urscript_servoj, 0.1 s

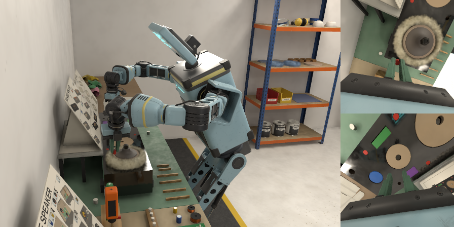R joints 114 53 -89 105 89 -90 80, 499 -281 188, 1 0 -100, 48 88 0, 27. L joints 130 60 -104 95 107 -78 132, 527 326 236, 6 -24 -97, -99 -16 -2, 12. Torso joints 424. Base. Camera 592 1536 835, -23 -91 -34, -97 23 3
servoj([1.9900, 0.9332, -1.5600, 1.8275, 1.5511, -1.5685, 1.3916]) # right
rq_move(192) # right
servoj([2.2665, 1.0474, -1.8104, 1.6644, 1.8743, -1.3645, 2.3060]) # left
rq_move(227) # left
set_torso([0.424])
set_base([0.000, 0.000, 0.0000])

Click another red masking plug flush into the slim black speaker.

servoj([1.9729, 1.0252, -1.5510, 1.8634, 1.5863, -1.5742, 1.4909]) # right
servoj([2.3070, 1.0254, -1.8056, 1.7935, 1.8976, -1.3678, 2.3746]) # left
rq_move(255) # left
